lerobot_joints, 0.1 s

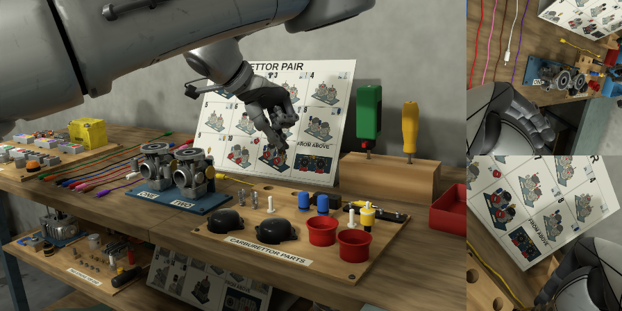R joints 92 49 -84 93 -124 85 -121, 687 -175 958, 1 -42 -91, 100 0 1, 0, tips 17 41 134, 18 56 136, 7 47 74, -11 45 65. L joints 52 65 -42 52 -38 112 -129, 576 361 1089, -58 -80 18, -27 39 88, 22, tips 15 -31 134, 25 -69 136, 6 -70 135, -11 -70 131. Torso joints 661. Base. Camera -33 -636 1204, 74 60 -30, 61 -79 -8
{"right_j1.pos": 92.1, "right_j2.pos": 48.9, "right_j3.pos": -83.9, "right_j4.pos": 93.3, "right_j5.pos": -124.2, "right_j6.pos": 84.8, "right_j7.pos": -121.1, "right_grip.pos": 0, "right_thumb_x.pos": 17.0, "right_thumb_y.pos": 41.2, "right_thumb_z.pos": 134.4, "right_index_x.pos": 18.3, "right_index_y.pos": 56.2, "right_index_z.pos": 135.9, "right_middle_x.pos": 7.0, "right_middle_y.pos": 47.2, "right_middle_z.pos": 74.2, "right_ring_x.pos": -10.7, "right_ring_y.pos": 44.7, "right_ring_z.pos": 65.5, "left_j1.pos": 52.1, "left_j2.pos": 64.5, "left_j3.pos": -41.9, "left_j4.pos": 52.1, "left_j5.pos": -38.0, "left_j6.pos": 112.5, "left_j7.pos": -128.7, "left_grip.pos": 21, "left_thumb_x.pos": 15.4, "left_thumb_y.pos": -31.4, "left_thumb_z.pos": 134.4, "left_index_x.pos": 24.8, "left_index_y.pos": -69.0, "left_index_z.pos": 135.6, "left_middle_x.pos": 6.3, "left_middle_y.pos": -70.0, "left_middle_z.pos": 135.4, "left_ring_x.pos": -11.2, "left_ring_y.pos": -70.2, "left_ring_z.pos": 131.3, "t1.pos": 660.8, "forward.pos": 0.0, "left.pos": 0.0, "turn_left.pos": 0.0}

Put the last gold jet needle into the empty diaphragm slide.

{"right_j1.pos": 94.5, "right_j2.pos": 43.7, "right_j3.pos": -83.1, "right_j4.pos": 93.2, "right_j5.pos": -122.6, "right_j6.pos": 89.4, "right_j7.pos": -117.7, "right_grip.pos": 0, "right_thumb_x.pos": 17.0, "right_thumb_y.pos": 46.6, "right_thumb_z.pos": 132.9, "right_index_x.pos": 18.6, "right_index_y.pos": 50.7, "right_index_z.pos": 134.1, "right_middle_x.pos": 7.0, "right_middle_y.pos": 47.2, "right_middle_z.pos": 74.1, "right_ring_x.pos": -10.7, "right_ring_y.pos": 44.7, "right_ring_z.pos": 65.4, "left_j1.pos": 52.1, "left_j2.pos": 64.6, "left_j3.pos": -41.9, "left_j4.pos": 52.2, "left_j5.pos": -38.0, "left_j6.pos": 112.4, "left_j7.pos": -128.7, "left_grip.pos": 21, "left_thumb_x.pos": 15.5, "left_thumb_y.pos": -31.8, "left_thumb_z.pos": 135.2, "left_index_x.pos": 24.8, "left_index_y.pos": -69.2, "left_index_z.pos": 135.6, "left_middle_x.pos": 6.3, "left_middle_y.pos": -69.9, "left_middle_z.pos": 135.5, "left_ring_x.pos": -11.2, "left_ring_y.pos": -70.5, "left_ring_z.pos": 131.3, "t1.pos": 660.8, "forward.pos": 0.0, "left.pos": 0.2, "turn_left.pos": 0.0}
